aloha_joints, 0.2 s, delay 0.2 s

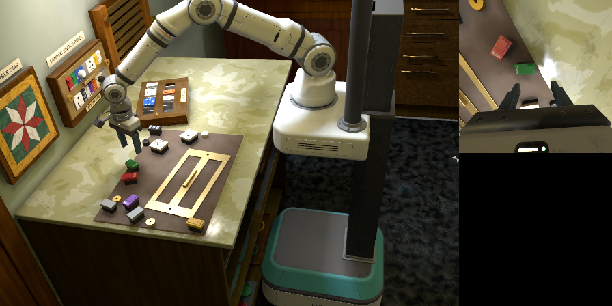R joints -27 52 79 -1 49 140, 636 288 80, 1 -1 -100, 92 -38 1, 62. Torso joints 580. Base. Camera -88 1347 940, 27 -75 -60, -96 -26 -9
[-0.467, 0.907, 1.375, -0.014, 0.856, 2.442, 0.56, 0.580, 0.000, 0.000, 0.000]

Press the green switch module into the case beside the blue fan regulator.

[-0.520, 0.939, 1.341, -0.008, 0.857, 2.547, 0.56, 0.580, 0.000, 0.000, 0.000]
